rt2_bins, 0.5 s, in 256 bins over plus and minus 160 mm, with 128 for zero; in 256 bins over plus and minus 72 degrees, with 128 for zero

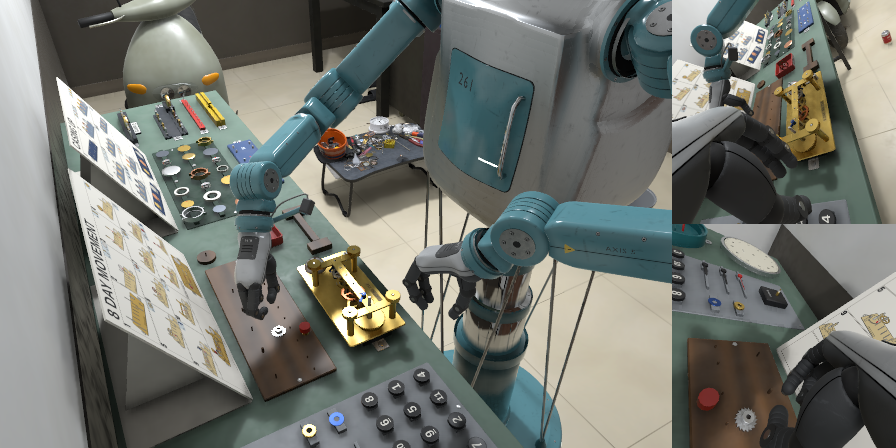R 529 -10 62, -9 15 -98, 69 72 5, 6, tips 17 32 106, 18 62 108, 6 43 74. L 321 190 149, 0 0 -100, -45 89 0, 30, tips 15 -24 124, 24 -69 125, 6 -69 125. Base. Camera 692 640 717, -34 -73 -59, -89 45 -4

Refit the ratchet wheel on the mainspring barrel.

0 128 128 111 128 128 128 238 128 128 128 128 128 128 128 128 128 128 130 128 129 128 129 175 128 128 128 128 128 128 128 128 128 128 128 128
